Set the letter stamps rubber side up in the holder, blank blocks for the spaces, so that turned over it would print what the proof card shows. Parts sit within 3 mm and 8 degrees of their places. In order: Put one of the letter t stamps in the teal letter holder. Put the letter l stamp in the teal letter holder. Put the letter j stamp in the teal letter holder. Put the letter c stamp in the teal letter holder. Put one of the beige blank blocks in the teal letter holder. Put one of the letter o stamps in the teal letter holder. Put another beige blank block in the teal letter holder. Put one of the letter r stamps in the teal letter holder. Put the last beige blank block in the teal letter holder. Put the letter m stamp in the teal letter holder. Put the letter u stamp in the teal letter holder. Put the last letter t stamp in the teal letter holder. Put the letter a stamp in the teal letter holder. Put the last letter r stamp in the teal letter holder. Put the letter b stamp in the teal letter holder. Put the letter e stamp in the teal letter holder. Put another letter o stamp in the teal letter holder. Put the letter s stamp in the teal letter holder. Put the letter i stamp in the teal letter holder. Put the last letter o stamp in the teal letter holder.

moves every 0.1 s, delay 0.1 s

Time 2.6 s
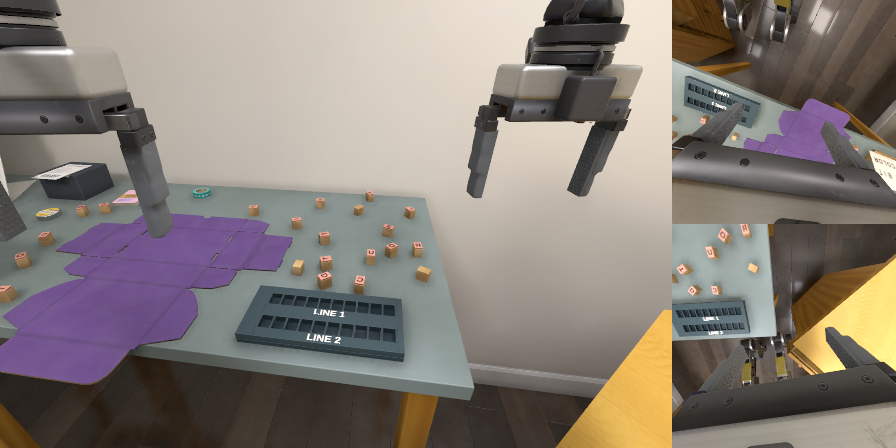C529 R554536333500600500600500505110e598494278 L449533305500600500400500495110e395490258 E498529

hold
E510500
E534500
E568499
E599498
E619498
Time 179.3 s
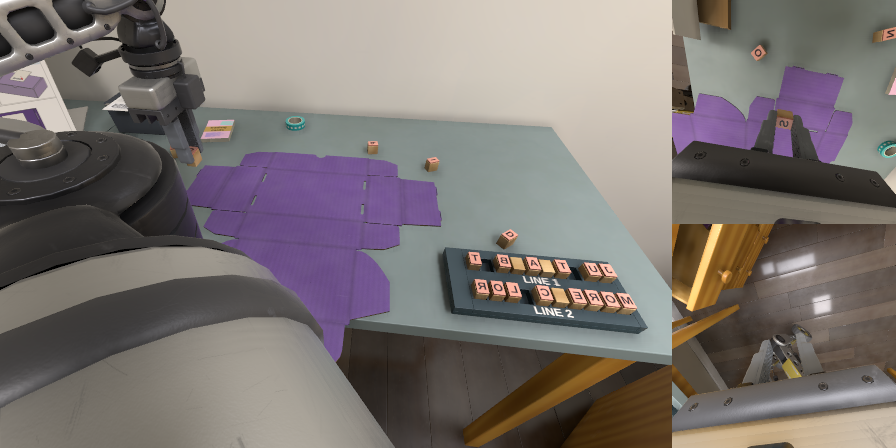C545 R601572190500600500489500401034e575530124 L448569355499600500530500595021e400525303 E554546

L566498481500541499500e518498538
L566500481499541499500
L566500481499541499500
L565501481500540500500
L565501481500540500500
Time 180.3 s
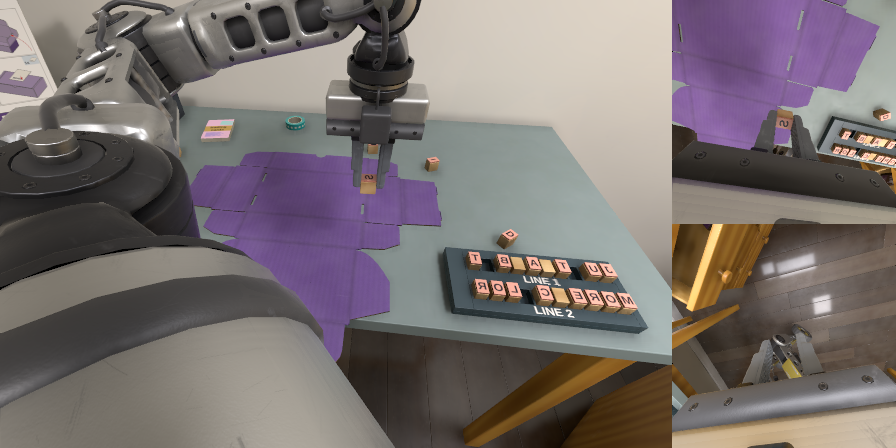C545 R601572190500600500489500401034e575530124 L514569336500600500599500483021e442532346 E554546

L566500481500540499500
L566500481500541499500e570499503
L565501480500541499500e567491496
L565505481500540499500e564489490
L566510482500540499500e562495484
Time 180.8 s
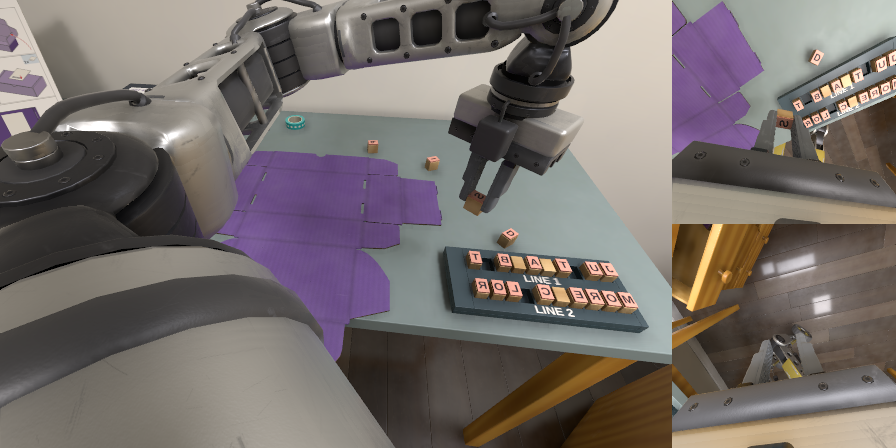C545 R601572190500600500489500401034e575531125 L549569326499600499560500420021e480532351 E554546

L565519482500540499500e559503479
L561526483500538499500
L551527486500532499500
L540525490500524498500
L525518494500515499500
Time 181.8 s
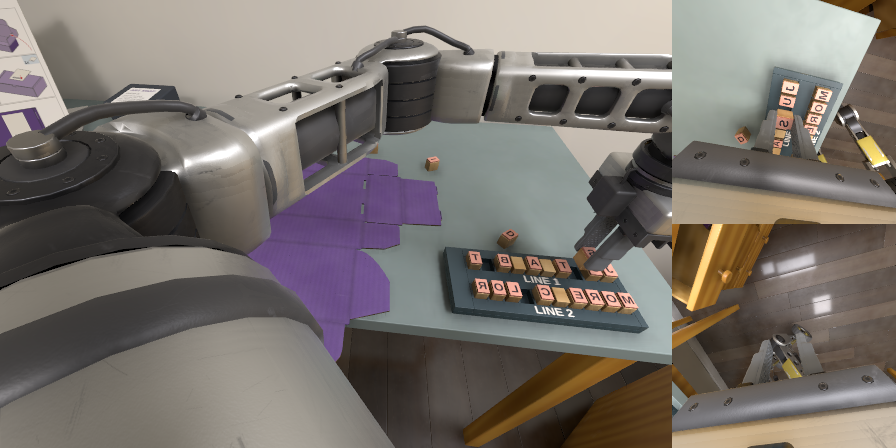C545 R601572190500600500489500401034e575530125 L585584317500600500489500401021e515535336 E554546

hold
L500502500500501500500
L500505500500502500500
L500506500
L500506500
L500505500
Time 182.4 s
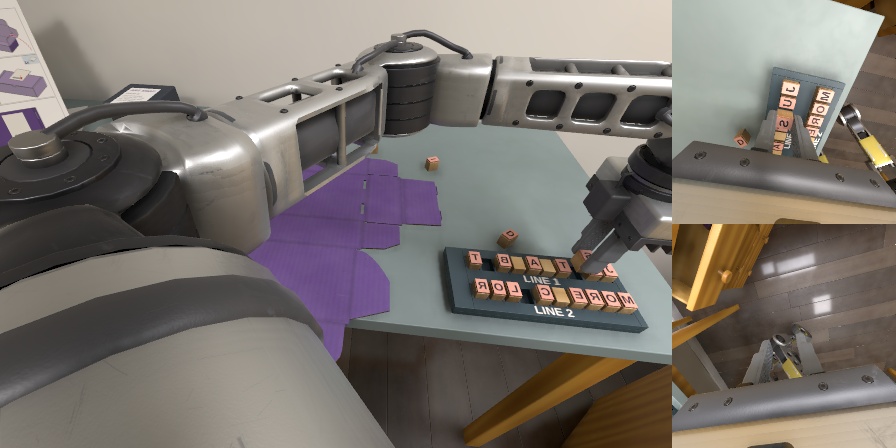C545 R601572190500600500489500401034e575530124 L585586317500600500487500401021e515535336 E554546

L500506500
L500506500
L500506500
L500506500
L500506500
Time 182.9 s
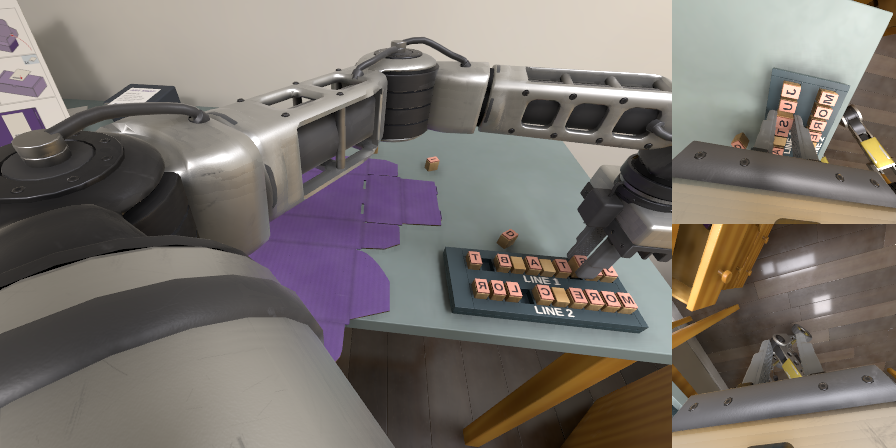C545 R601572190500600500489500401034e575530125 L585589317500600500487500401021e515537336 E554546

L500505500
L500507500
L500504500
hold
hold
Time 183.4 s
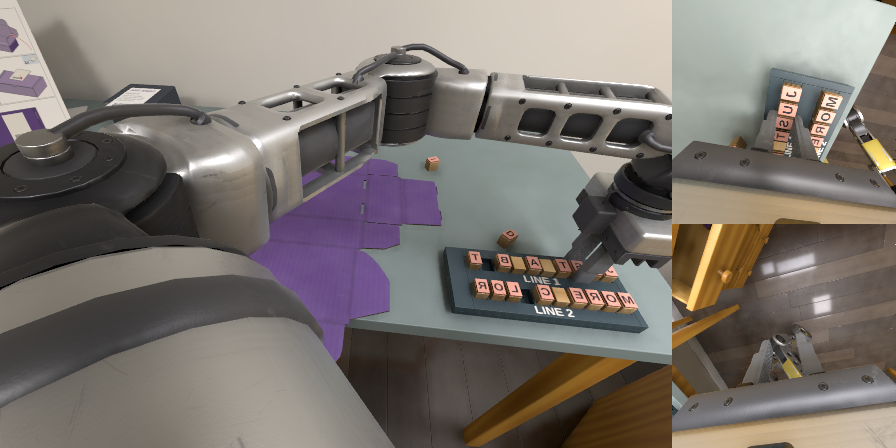C545 R601572190500600500489500401034e575530125 L585591316500600500487500401021e515538336 E554546

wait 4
L500500499500500500513
hold
hold
hold
L500498500
L500493500
L499488502500501500500
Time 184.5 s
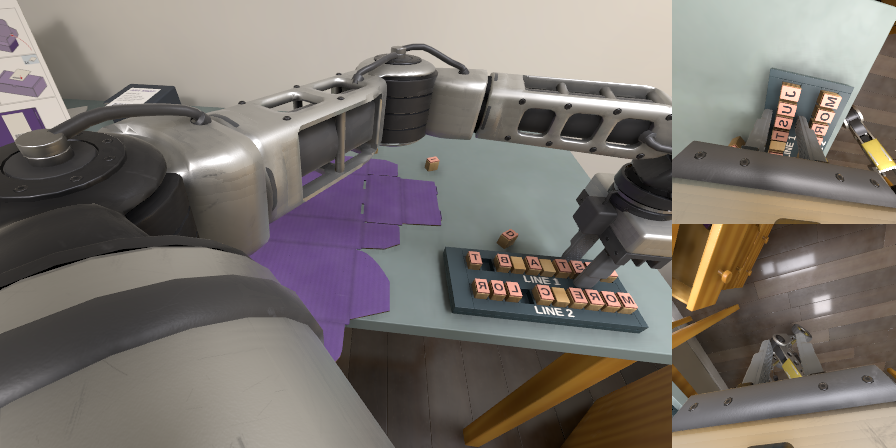C545 R601572190500600500489500401034e575530124 L585591316500600500487500401034e515538336 E554546

L498485505500502500500
L495483511500505500500
L488480523500511500500
L482479536500517500500
L475485549500523500500
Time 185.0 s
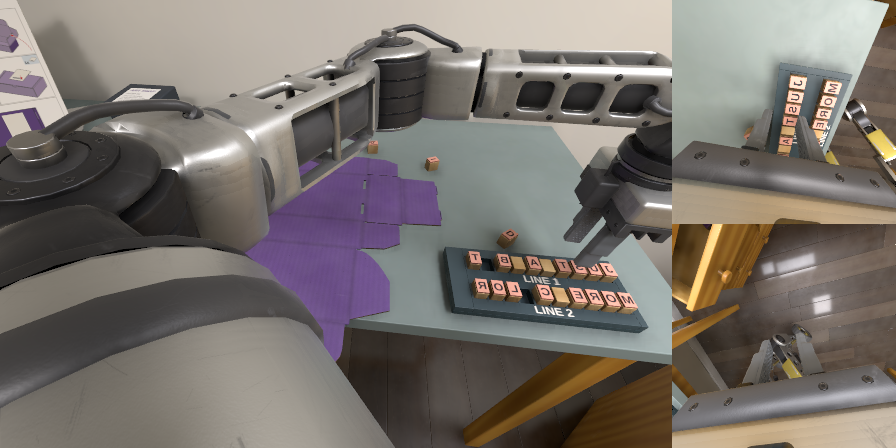C545 R601572190500600500489500401034e575530125 L582583321500600500478500402034e512534338 E554546

L472491556500526500500
L470496560500528500500
L470499561500529500500
L469501561500529500500
L469503560501529500500
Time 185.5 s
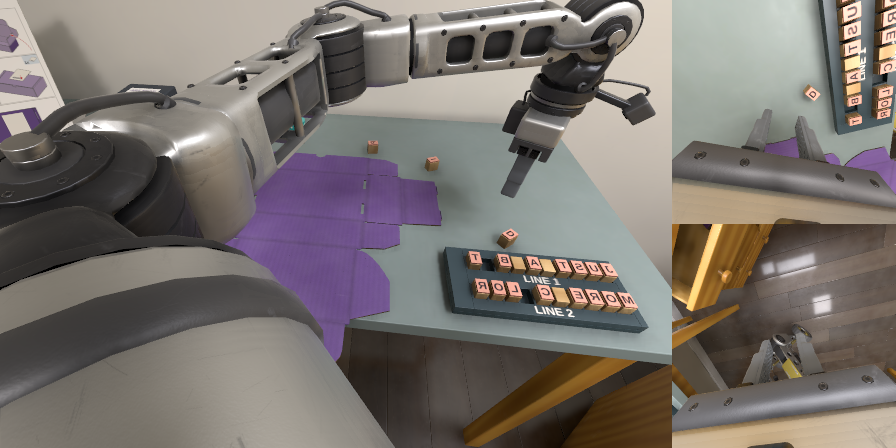C545 R601572190500600500489500401034e575530124 L567578350500600500436500423034e496532347 E554546

L470508559501529500500
L472513555500527501500
L477518547500522501500
L483519535501517500500
L490515520501511500500
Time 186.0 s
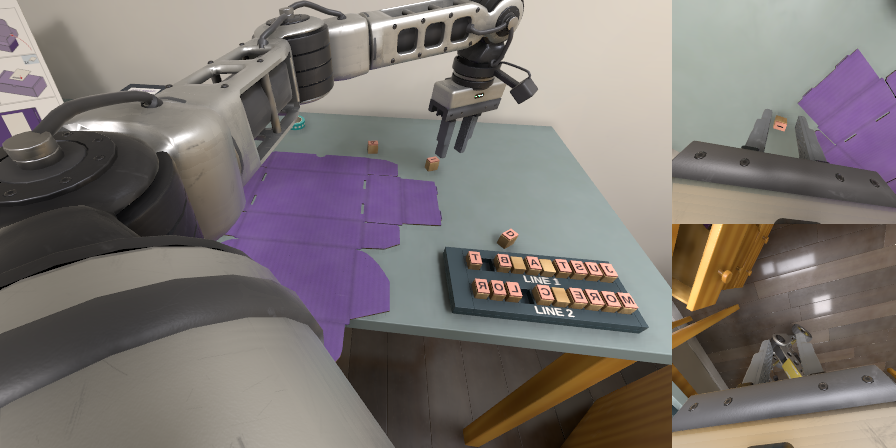C545 R601572190500600500489500401034e575530124 L551584382500600499407499464034e487534349 E554546

L495508509
hold
L500501500500501500500
L501500500
hold
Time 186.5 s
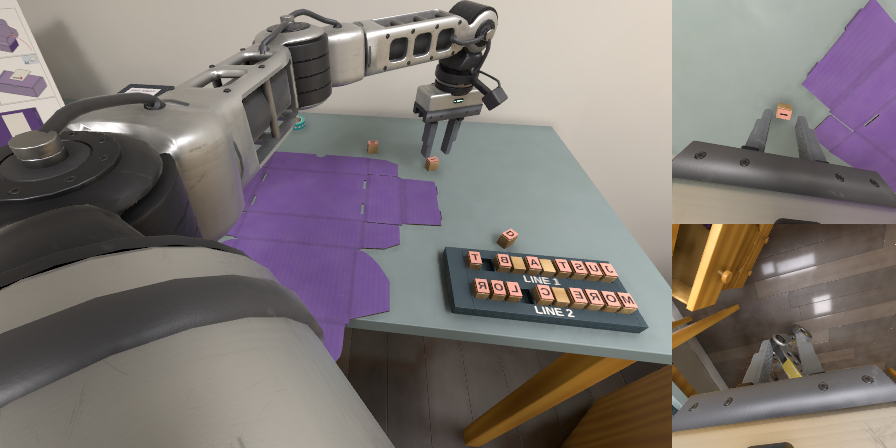C545 R601572190500600500489500401034e575530124 L549587386500600500404499471034e487534349 E554546

hold
L500506499500497500500
L500512499500495500500
L499515500500496500500
L500513500
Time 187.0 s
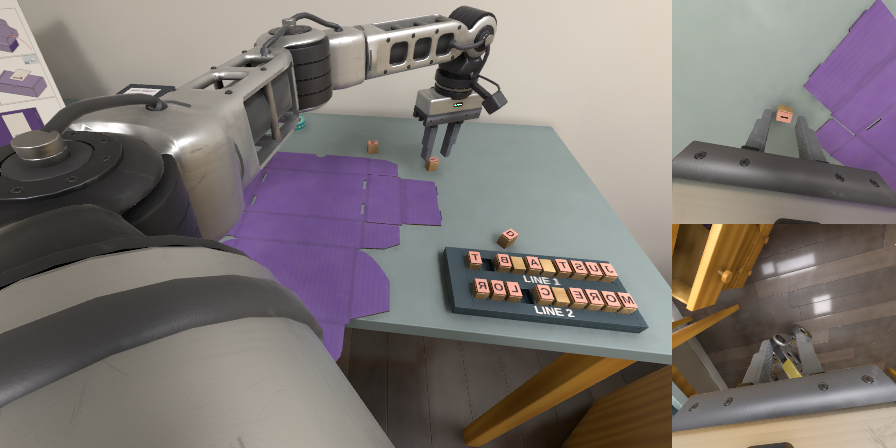C545 R601572190500600500489500401034e575530125 L549590385500600500405499468034e487535349 E554546

L500508500
L500503500500500500466
L500501500
hold
hold
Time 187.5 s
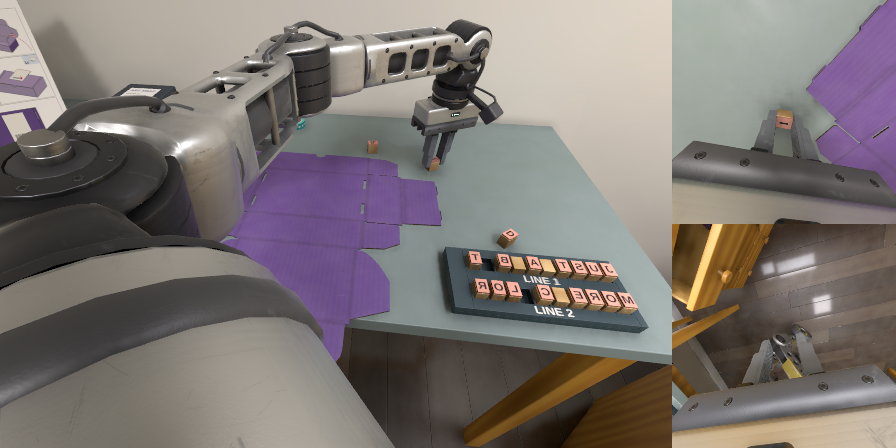C545 R601572190500600500489500401034e575530125 L549593386500600500406500466021e487537349 E554546

L500499500
L500491500
L500482500
L500479499500499500500
L500480496500498500500
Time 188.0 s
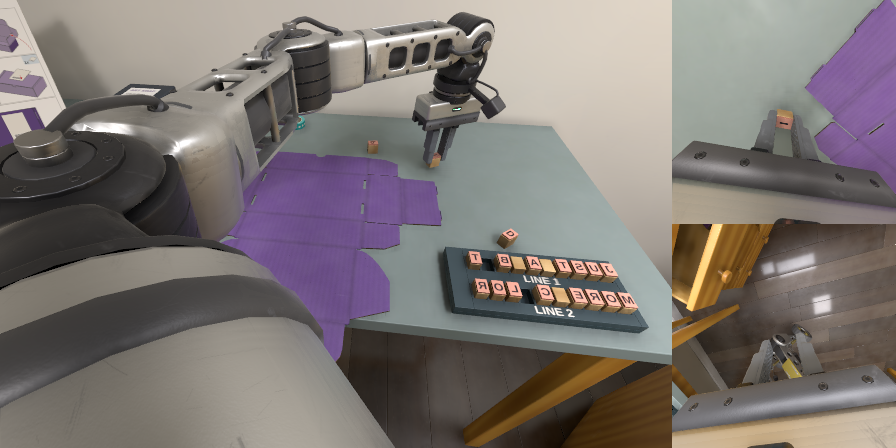C545 R601572190500600500489500401034e575530125 L549589385500600500406500466021e487535349 E554546

L501480487500494500500
L502479476500488500500
L503480461500481500500
L504483449500476500500
L505489441500472500500
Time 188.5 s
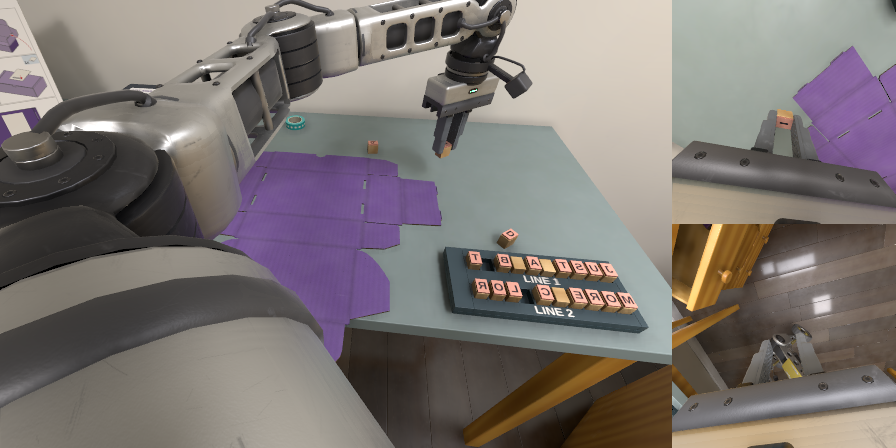C545 R601572190500600500489500401034e575530124 L550578373500600500416500446021e481532351 E554546

L505496437499469500500e496498501
L505500435499468500500
L505502436499469500500
L505506437499470500500
L505510442499472500500
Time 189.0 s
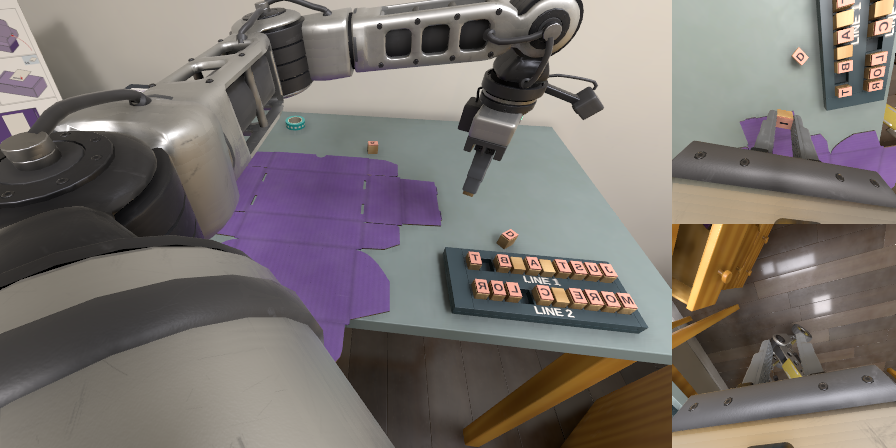C545 R601572190500600500489500401034e575530125 L553577340500600501456501410021e483532350 E554546

L504514453499477500500
L503516465499482501500
L501513479500489501500
L501507490500495500500
L500503497
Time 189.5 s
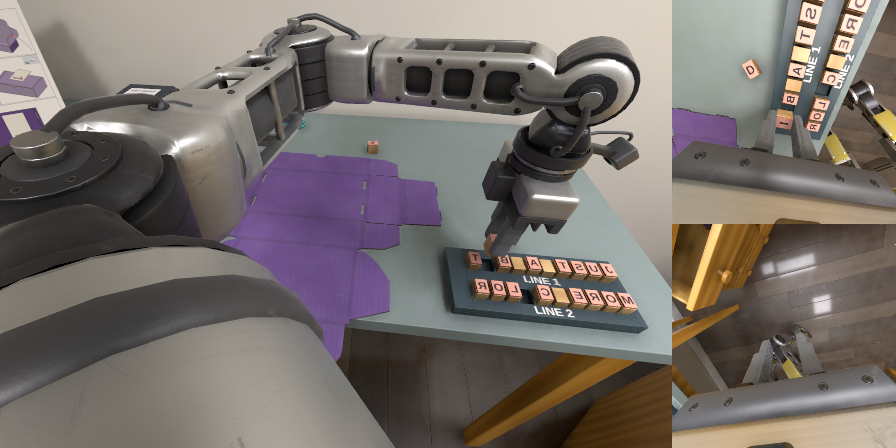C545 R601572190500600500489500401034e575530125 L555583320499600500487500401021e489535349 E554546

hold
hold
hold
L501501500
L501503500
L500505500
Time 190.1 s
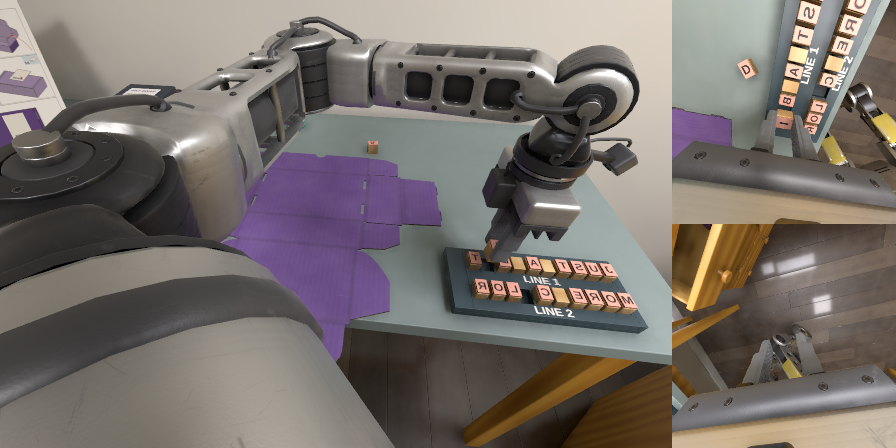C545 R601572190500600500489500401034e575530124 L555584320500600500488500401021e489536349 E554546

L500506500
L500506500
L500506500
L500506500
L500506500
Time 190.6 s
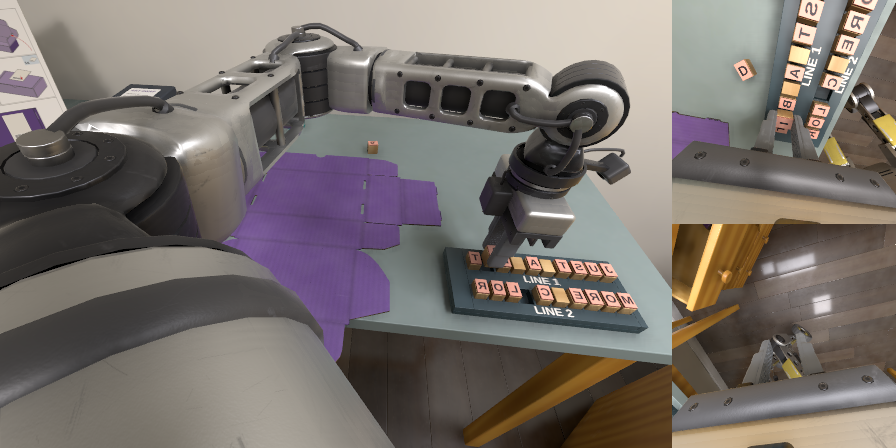C545 R601572190500600500489500401034e575530124 L555587320500600500488500401021e489537349 E554546

L500506500
L500506500
L500506500
L500505500
L500504500
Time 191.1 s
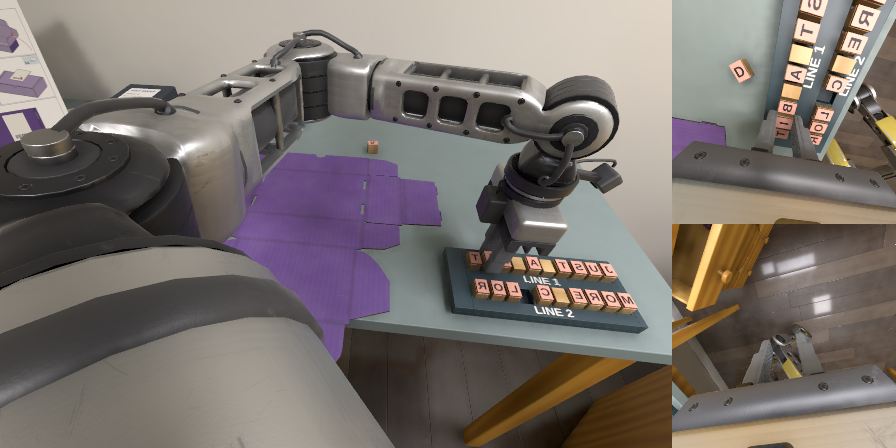C545 R601572190500600500489500401034e575530124 L555591320500600500488500401021e489538349 E554546

L500503500
hold
hold
L500500500500501500513
hold
hold
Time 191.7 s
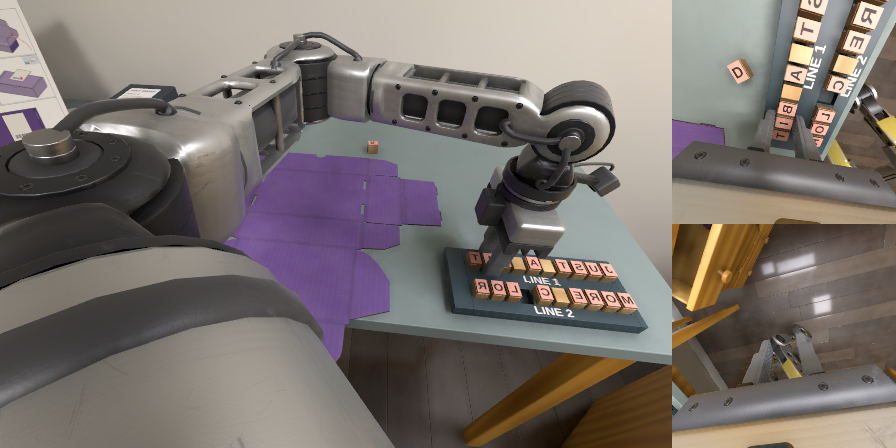C545 R601572190500600500489500401034e575530124 L555591320500600500487500401034e489539349 E554546

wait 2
L500499500500499500500
L500498500
L500496500
L500495500
L498494500
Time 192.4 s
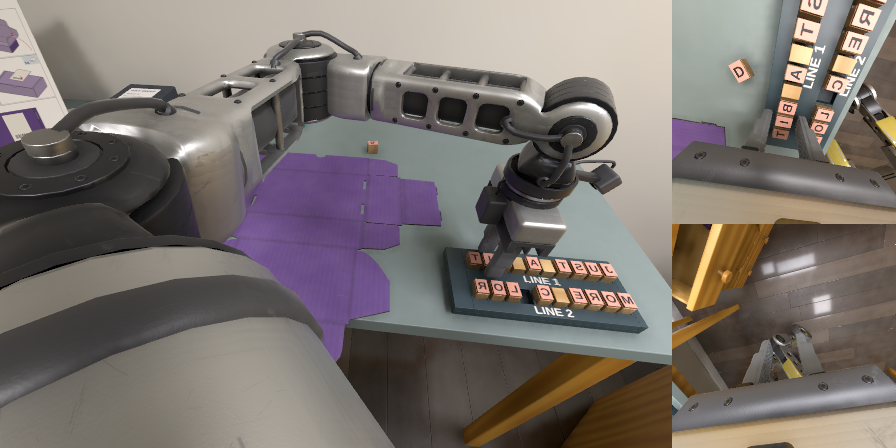C545 R601572190500600500489500401034e575530124 L555590320500600500488500401034e489538349 E554546

L494493501500499500500
L487492503500497501500
L479492505500496502500
L472493506500495502500
L465493507500493502500
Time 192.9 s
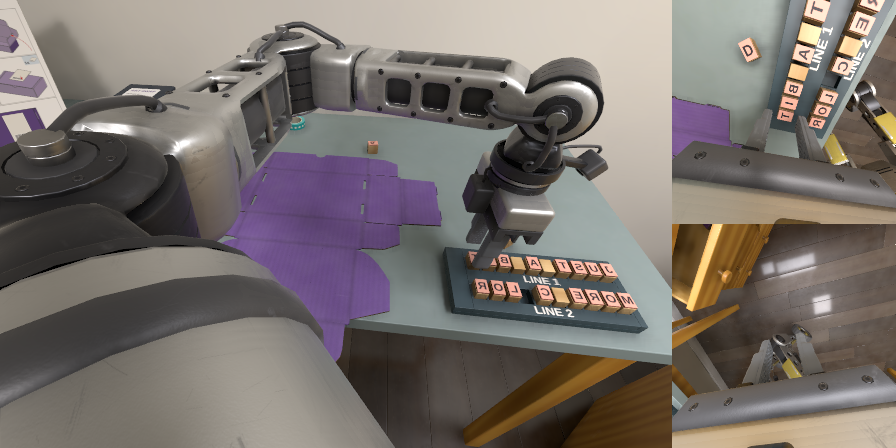C545 R601572190500600500489500401034e575530124 L546586321498600500493500400034e482536350 E554546

L458494509500492503500
L452495510500491504500
L447497511500490504500
L442498512500489505500
L437498513499488505500
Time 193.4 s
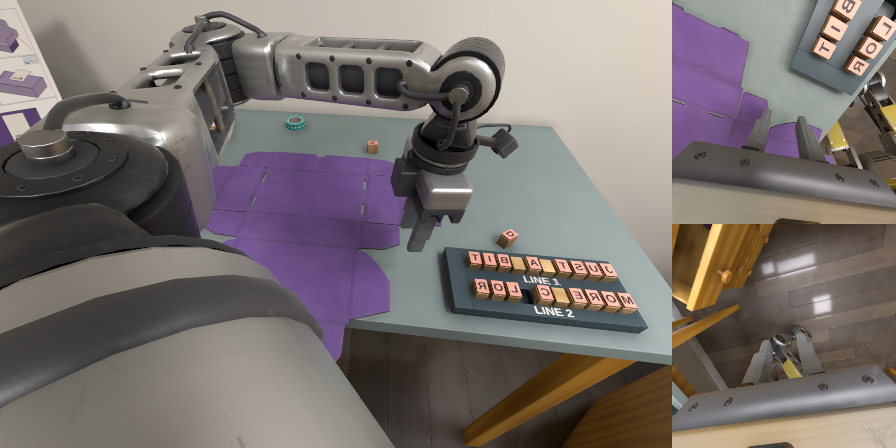C545 R601572190500600500489500401034e575530124 L520584327492600499511500401034e456534350 E554546

L434497514499488505500
L432497515499488505500
L431497515499487505500
L430497515499486505500e436492456
L430497515498487505500
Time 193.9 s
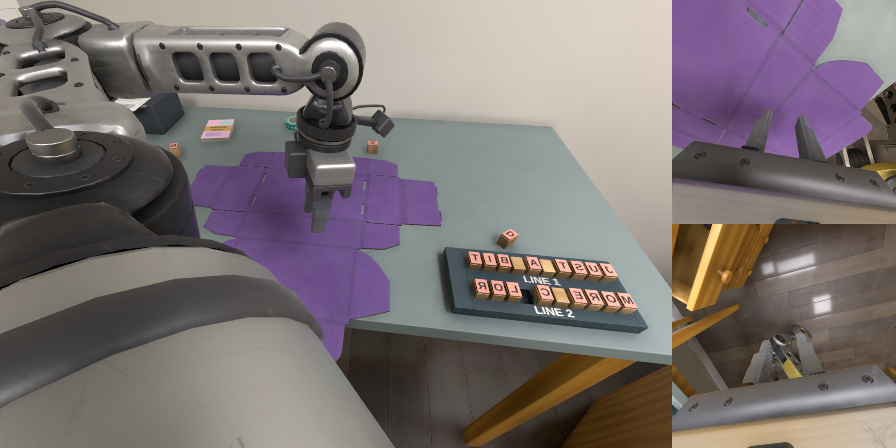C545 R601572190500600500489500401034e575530124 L484582334485599495534500406034e420529333 E554546

L431498514498487505500
L433498514498487505500
L436498514498488505500e472480453
L440498513498489504500e483472460
L445498512498490504500e488480468
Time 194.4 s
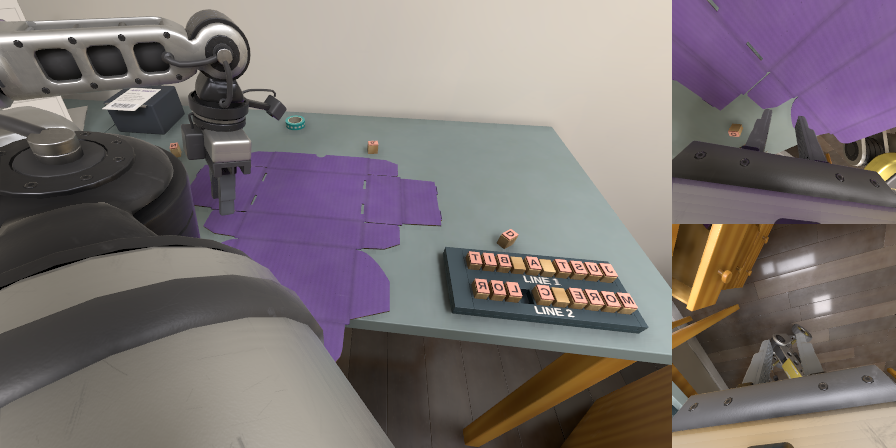C545 R601572190500600500489500401034e575530124 L449581341479597486554499416034e402521307 E554546

L450500511499491503500
L457503510499492503500
L463504508499493503500
L470505507499495502500
L477506505499496501500
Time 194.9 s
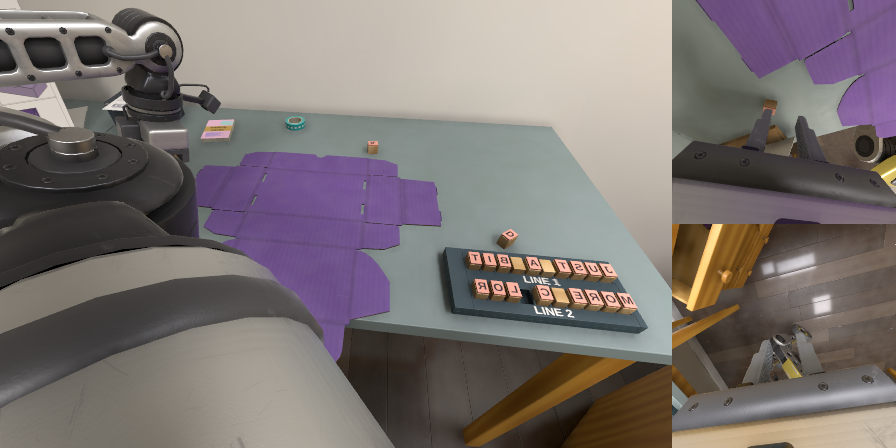C545 R601572190500600500489500401034e575530124 L427582345478595480566500424034e399518298 E554546

L486506503499497501500
L493506502
L497506501
L499505500
L500503500
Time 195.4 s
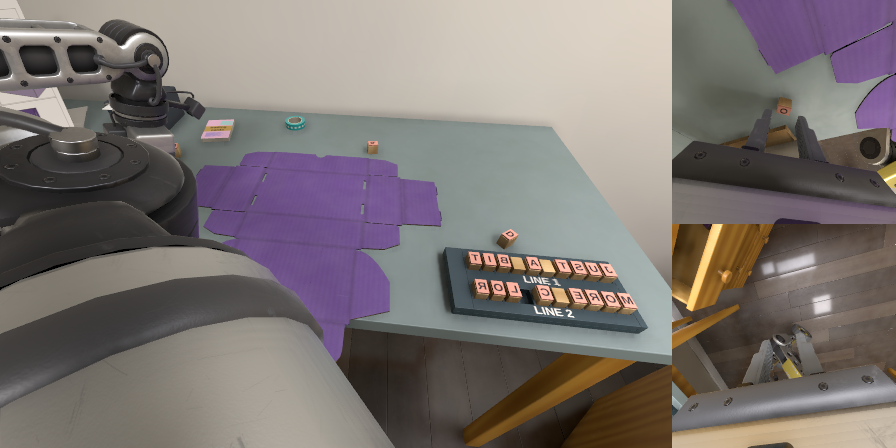C545 R601572190500600500489500401034e575530124 L423585346477595479568500426034e399517297 E554546

L501502500
hold
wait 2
L500501501
L500503501
L499505500
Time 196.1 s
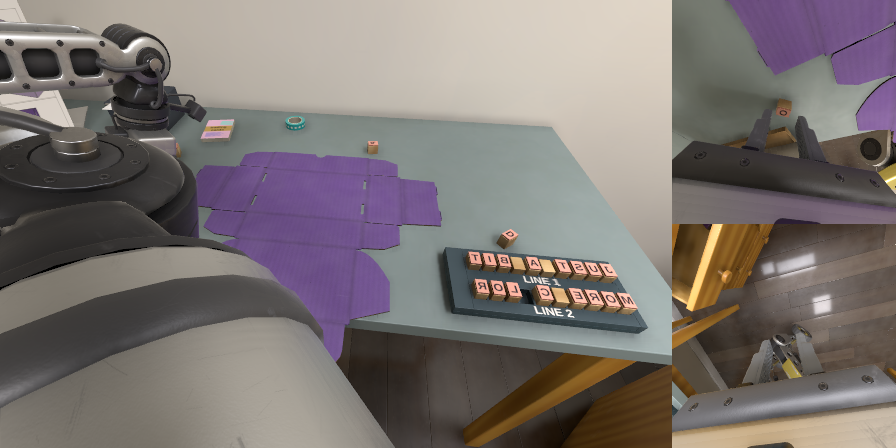C545 R601572190500600500489500401034e575530124 L423586346477595479567500426034e399518298 E554546

L499505499
L499505499
L499505499e499504499
L498506499
L498506498
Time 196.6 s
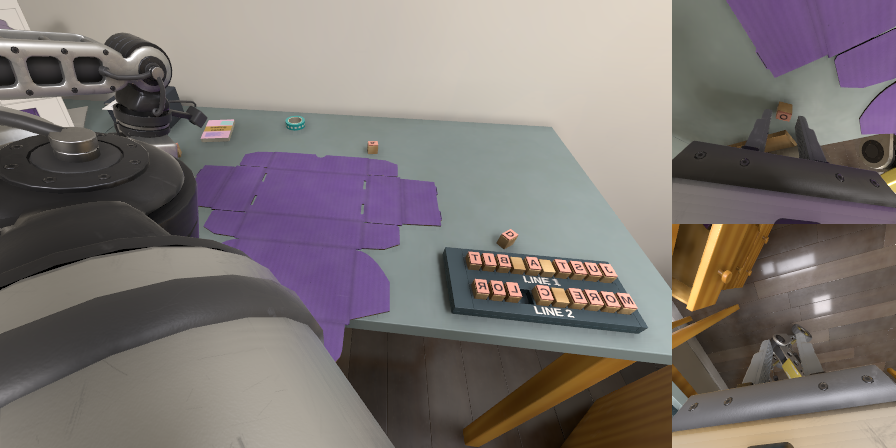C545 R601572190500600500489500401034e575530124 L422589346477595479567500426034e399518298 E554546

L498505499
L499505499
L499506499
L499506498
L499505499
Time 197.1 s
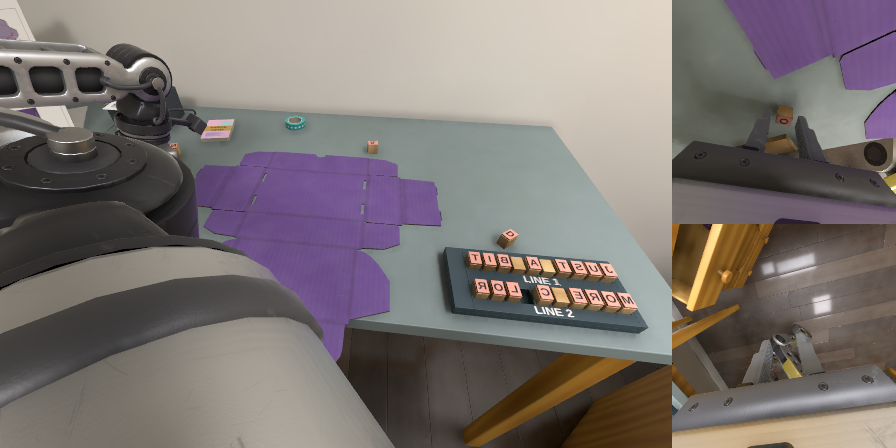C545 R601572190500600500489500401034e575530124 L422592345477595479567500426034e399519297 E554546

L499504499
L499504499
hold
hold
hold
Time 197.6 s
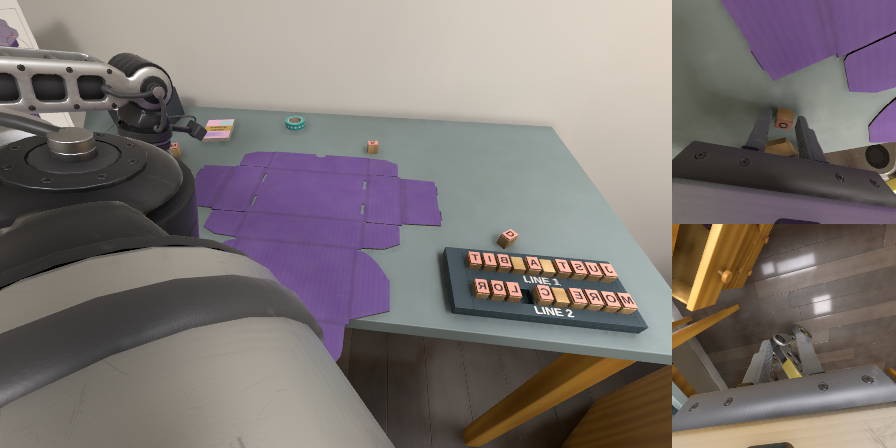C545 R601572190500600500489500401034e575530124 L421594345477595479567500426034e399519297 E554546

L500500500500500500466
hold
hold
hold
L500498500
L500494501
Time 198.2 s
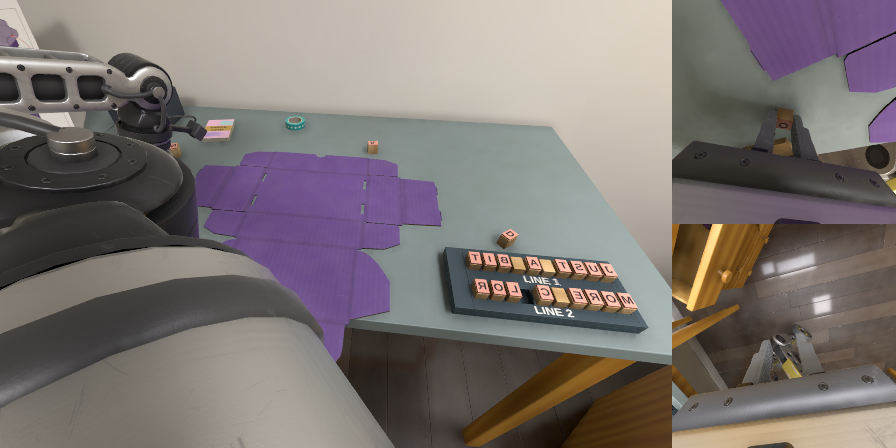C545 R601572190500600500489500401034e575530124 L421594345477595479567500426021e399519297 E554546

L499489502
L498484505
L497484510
L496489516e502502508
L495494521e504505514
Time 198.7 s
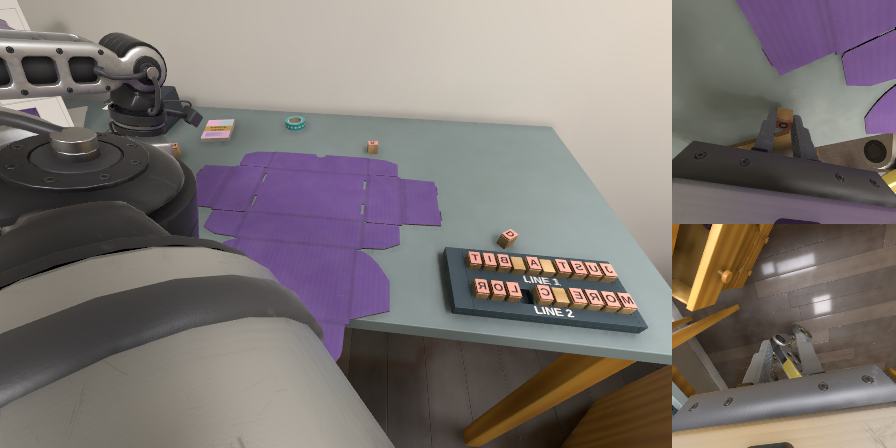C545 R601572190500600500489500401034e575530125 L420587348477595479568500426021e399518299 E554546

L495497525e505505517
L494499526e506504518
L494500524
L495503520
L496510515
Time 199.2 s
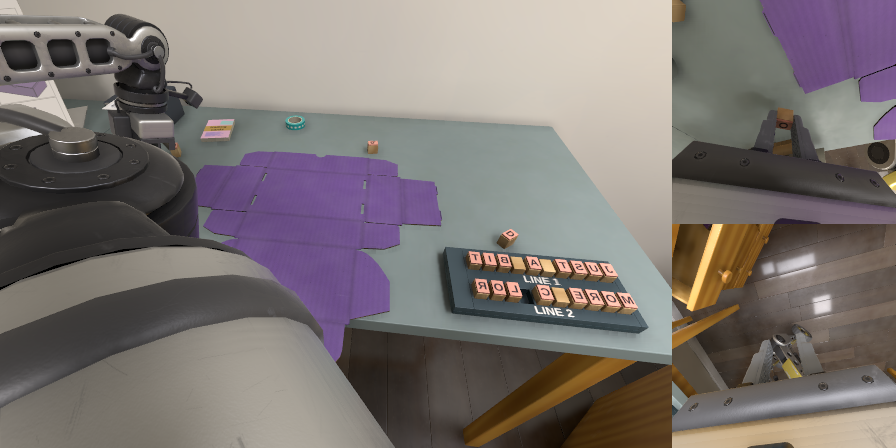C545 R602572190500600500489500401034e575530124 L417586359478595479568499426021e402520306 E554546

L497515510
L498514505
L500510501
L500505500
L500502500
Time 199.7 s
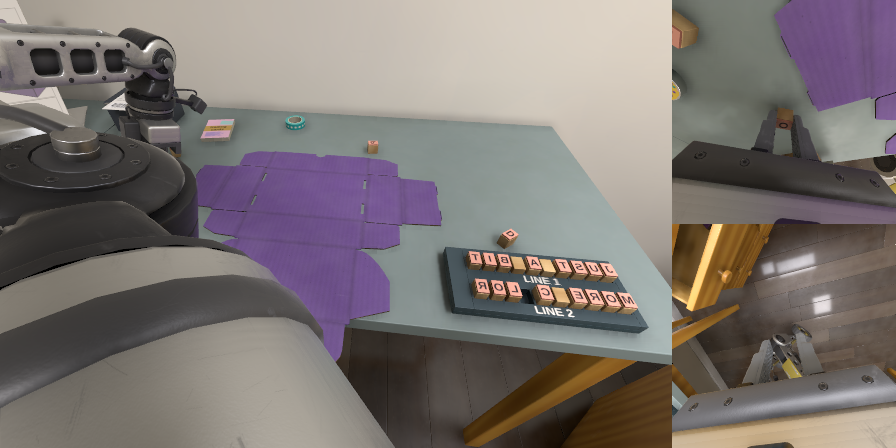C545 R601572190500600500489500401034e575530124 L416592364477595479567500426021e404521311 E554546

hold
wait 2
L500501500
L500503500
L500504500
L500503500
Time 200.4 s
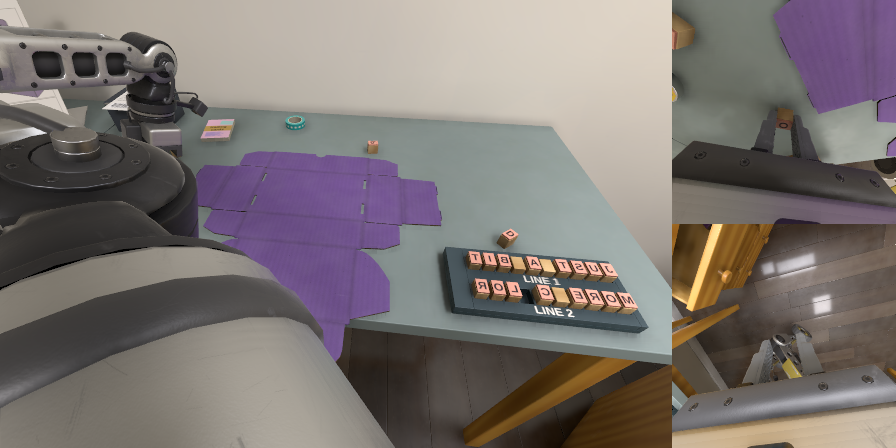C545 R601572190500600500489500401034e575530124 L416593364477595479567500426021e404521311 E554546

L500502500
hold
hold
L500500500500500500513
L500499500
L501496501
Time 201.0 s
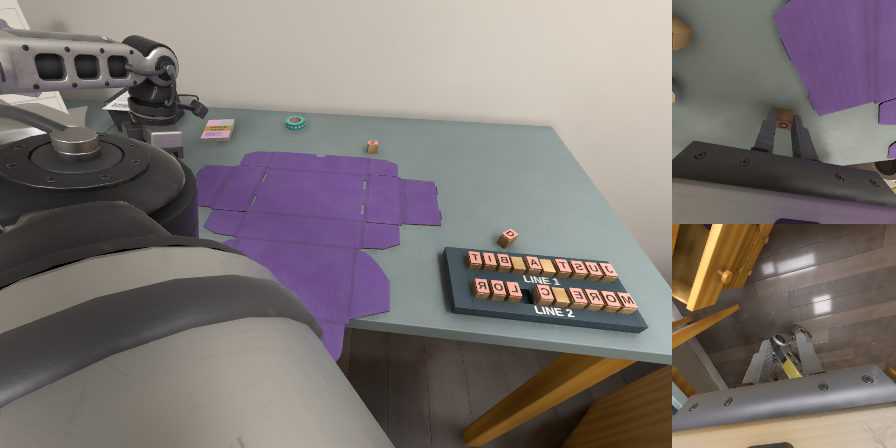C545 R601572190500600500489500401034e575530124 L416594364477595479567500426034e404521311 E554546

L502493501
L503488503
L504485504501500500500e499500498
L503486503502500498500e498502497
L502489501504500496500
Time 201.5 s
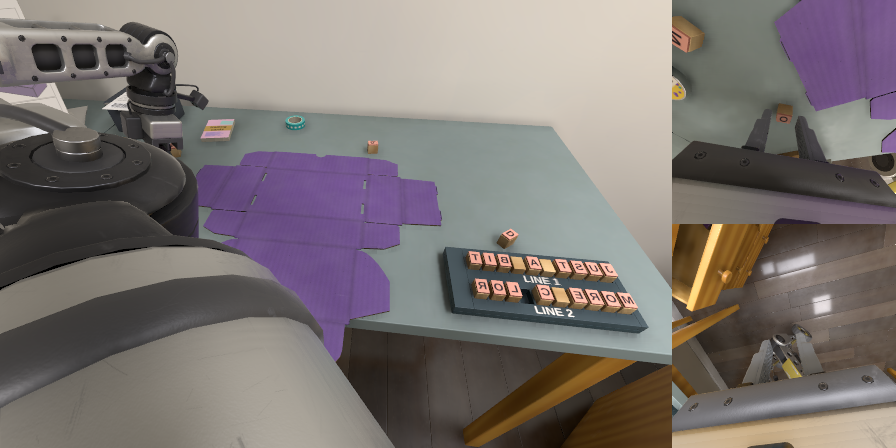C545 R601572190500600500489500401034e575530124 L418588365478595480567500426034e404521310 E554546

L500495499506500493500
L498500498509500490500
L497503498510499489500
L497502498510499489500
L498502498507500492500
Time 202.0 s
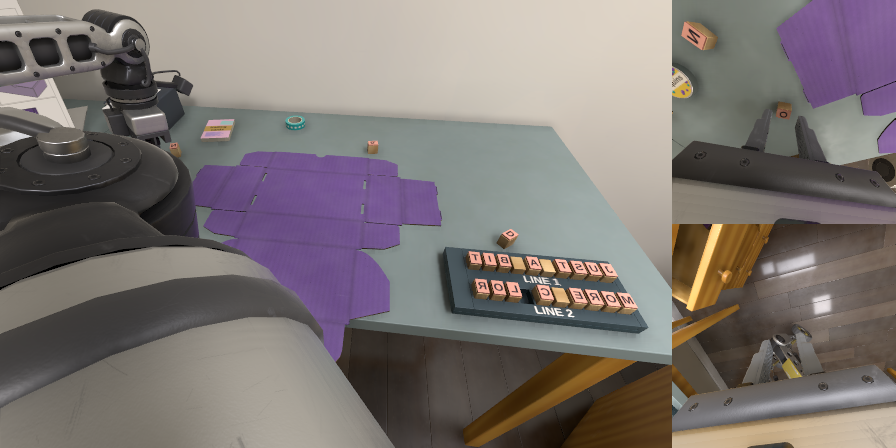C545 R601572190500600500489500401034e575530125 L417587365493600494568500427034e399523299 E554546

L499501498505500494500
L500501499
L499501500501500499500
hold
hold
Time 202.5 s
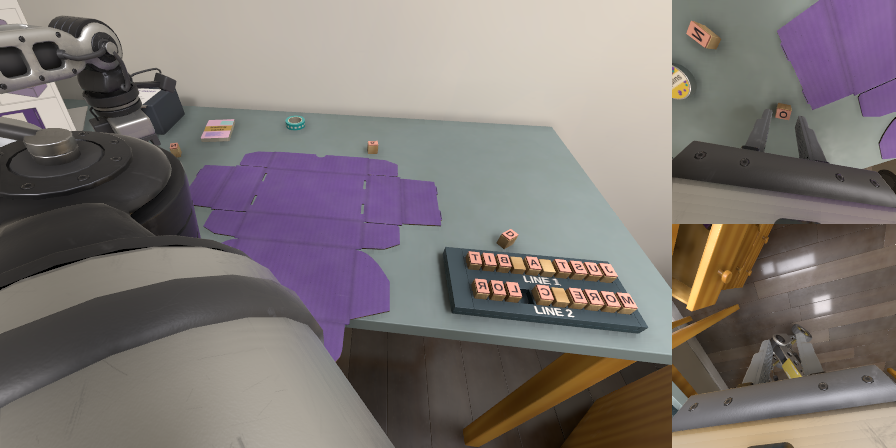C545 R601572190500600500489500401034e575530124 L416588364500600500568500427034e398524295 E554546

L500505500500498500500e500504501
L500511500500496500500e500506502
L500514500e500506502
L500513500500499500500
L500508500
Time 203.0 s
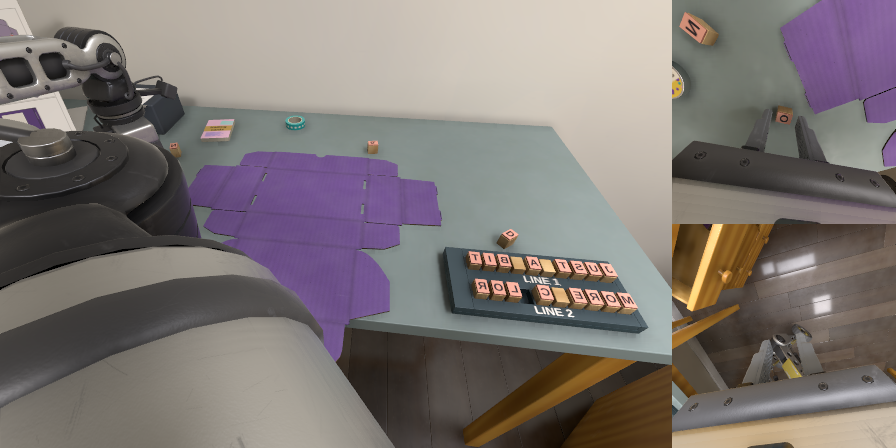C545 R602572190500600500489500401034e575530124 L416592364500600500571500429034e397526295 E554546

L500504500500500500466
hold
hold
hold
L500498500
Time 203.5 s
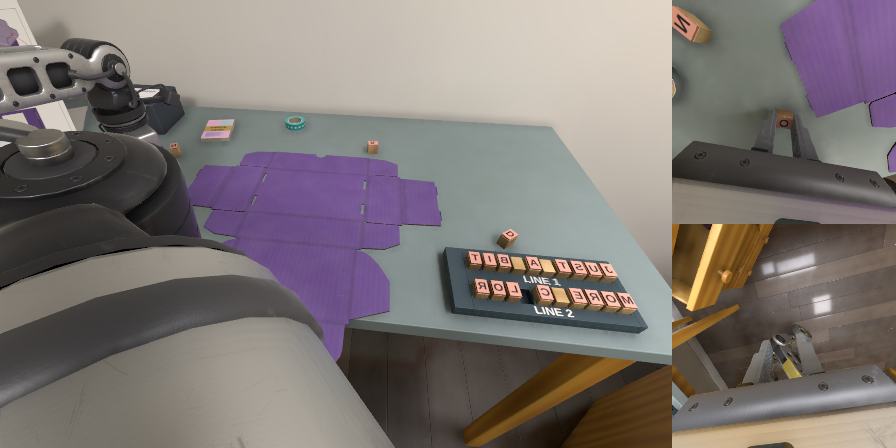C545 R601572190500600500489500401034e575530124 L416594364500600500571500429021e398526296 E554546

L500490500
L500481500
L501479500
L505480498500501500500
L515480494500503500500
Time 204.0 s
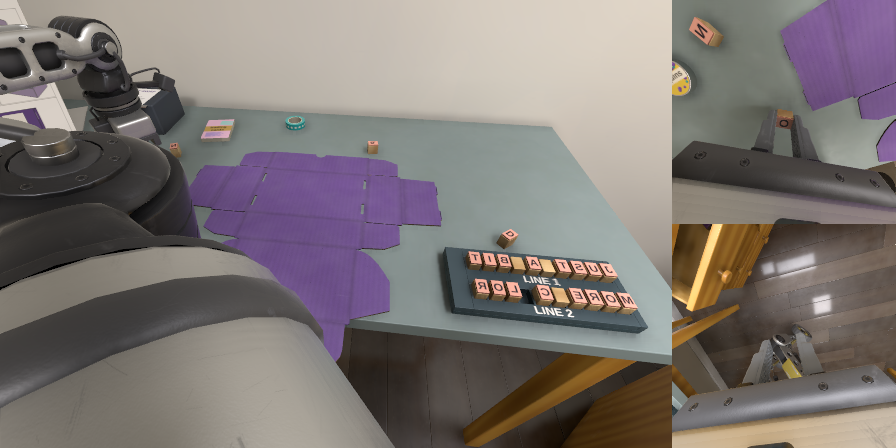C545 R601572190500600500489500401034e575530124 L417585364500600500570500429021e398523295 E554546

L526478490500504500500e500497498
L540474484500507500500e501497501
L551472479499509500500e502495505
L559474476499510500500e504494512
L562480475499511499500e506498519
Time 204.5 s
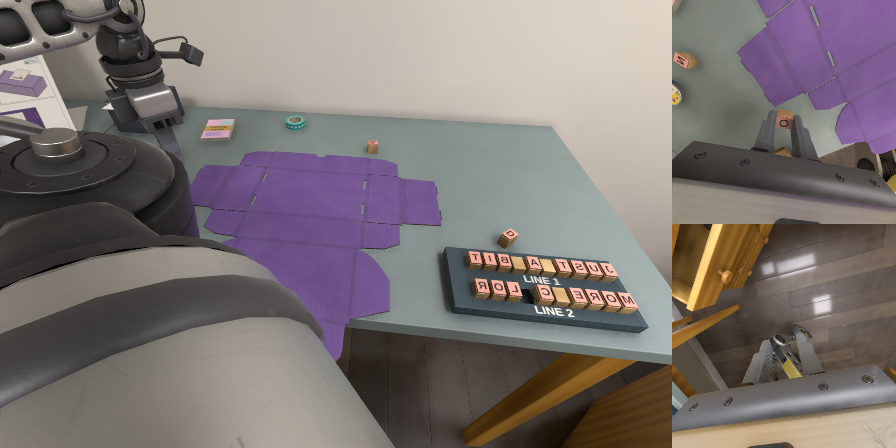C545 R601572190500600500489500401034e575530125 L439572355499600500560501420021e398521296 E554546

L563488475500511499500e508500525
L562495475500511500500e513502534
L563499475499511500500e517505542
L563501475499511499500
L563501475499511499500
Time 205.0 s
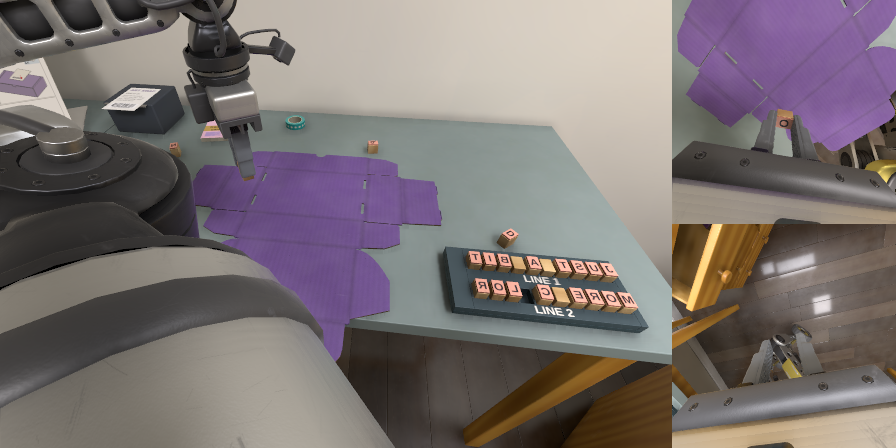C545 R601572190500600500489500401034e575530125 L473568342499600500543501410021e406522316 E554546

L563500475500511499500
L563500475500511500500
L562500475500511500500
L562501475499511499500
L563500475499511499500e581518534
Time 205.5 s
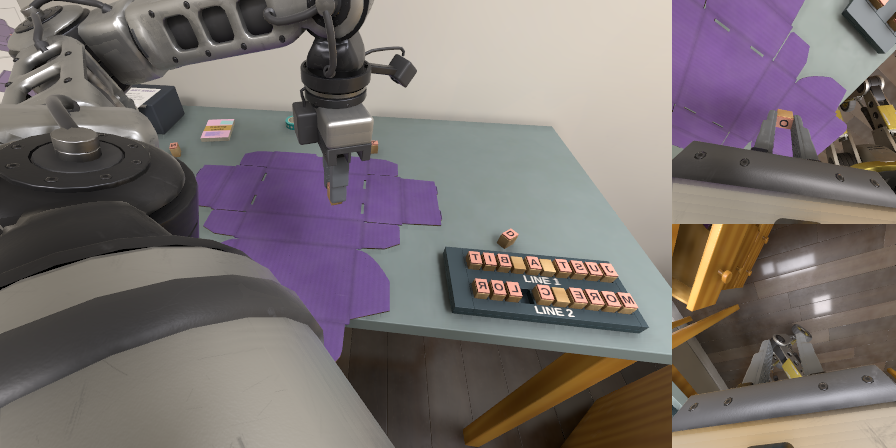C545 R601571190500600500489500401034e575530124 L502568330499600500526501403021e430529340 E554546

L563500475500511499500
L563502475500511500500e577503514
L562508474500511500500e572495505
L562512475500512499500e568496497
L561519476500512499500e564504490
